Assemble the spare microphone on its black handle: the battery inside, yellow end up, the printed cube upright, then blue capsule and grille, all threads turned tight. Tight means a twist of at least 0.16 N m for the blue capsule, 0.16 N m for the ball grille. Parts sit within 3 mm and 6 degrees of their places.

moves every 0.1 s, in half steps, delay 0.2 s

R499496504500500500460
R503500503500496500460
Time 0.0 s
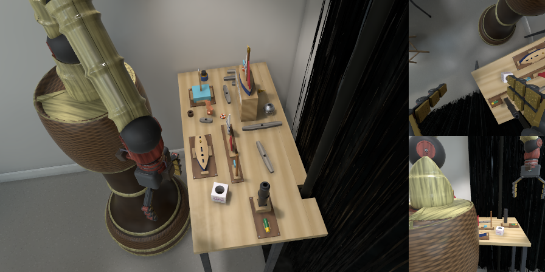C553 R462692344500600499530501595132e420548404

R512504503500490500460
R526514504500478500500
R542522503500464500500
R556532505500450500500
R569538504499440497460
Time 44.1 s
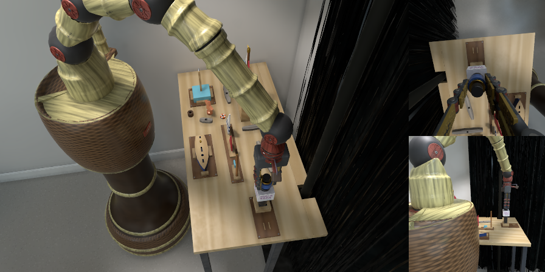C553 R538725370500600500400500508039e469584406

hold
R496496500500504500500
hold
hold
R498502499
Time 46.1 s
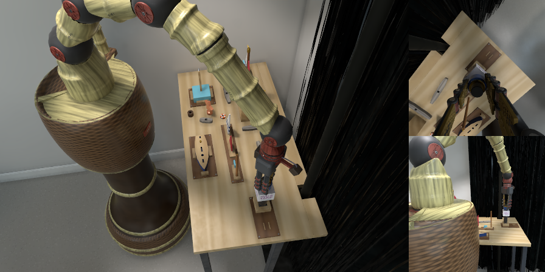C553 R538728370500600500438500422039e470586406

hold
R497500501500544500500
R497500501500588500500
R497500501500612500500
R497500501500614500500
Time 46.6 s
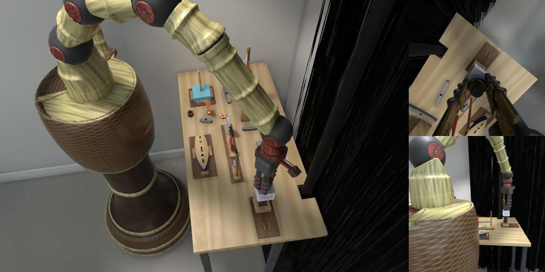C553 R538728370500600500419500442039e471585405

R497500501500616500500
R497500501500616500500
R497500501500614500500
R497500501500614500500
R497500501498614499500
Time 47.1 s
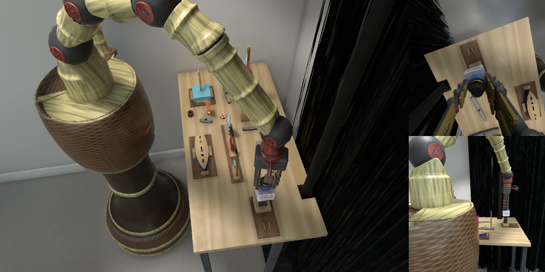C553 R538728370500600500407500536039e471585405

R497500501498616499500
R499500502500614500500
R500500500500614500500
R498500499499614502500
R498500499499616502500
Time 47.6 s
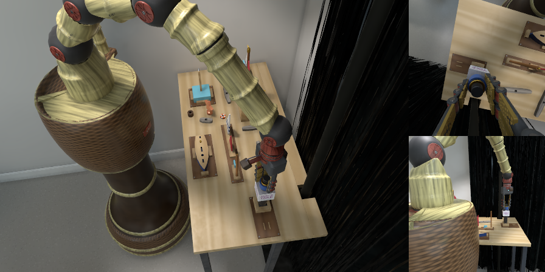C553 R538728370500600500479500598039e471585405

R497500501498616499500
R496502500498614499500
R496502500497614501500
R498502499499614502500
R498502499499614502500
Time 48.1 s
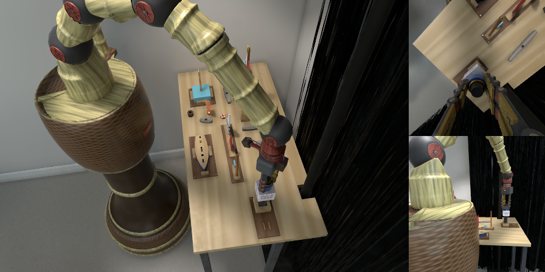C553 R538728370500600500570500571039e471586405

R496502500499614502500
R496502500497616501500
R495502502497616501500
R496502500499614502500
R496502500500614500500
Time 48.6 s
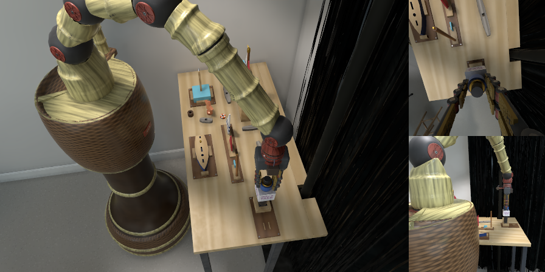C553 R538728370500600500598500480039e471586405

R496502500500614500500
R495502502499614502500
R495502502499614502500
R497502503499616502500
R497502503500616500500
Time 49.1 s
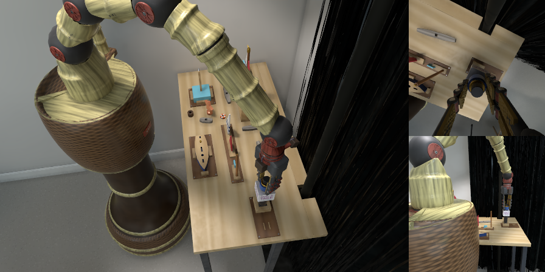C553 R538728370500600500538500408039e471586405

R497502503502608501500
R496502500502570501500
R496502500502530501500
R497502503
hold
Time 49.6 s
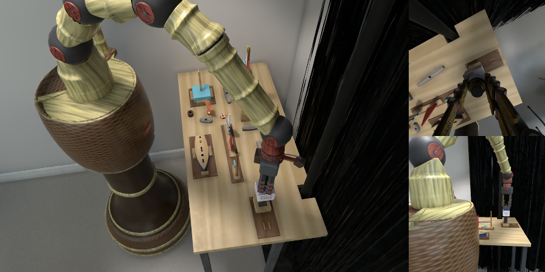C553 R538728370500600500470500405039e471586405

hold
R495502502503500499510
hold
hold
R497502503
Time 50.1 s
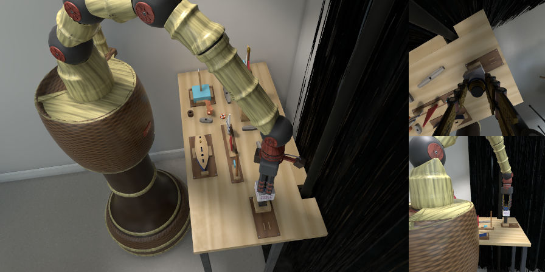C553 R538728370500600500469500405039e471586405

hold
hold
R497494501500494500500
R497494501500456500500
R497494501500416500500
